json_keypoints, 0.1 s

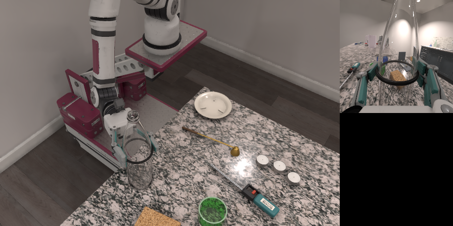R 626 -562 1071, 93 -38 0, -38 -92 9, 82. Camera 986 -895 1752, -41 54 -74, 79 61 0
{"arm": {"points": [515.0, -516.2, 1072.1, 645.3, -514.6, 1067.1, 607.0, -608.5, 1075.8]}}

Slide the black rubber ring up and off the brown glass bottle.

{"arm": {"points": [516.2, -515.3, 1073.8, 644.2, -519.2, 1070.8, 610.4, -602.0, 1074.5]}}
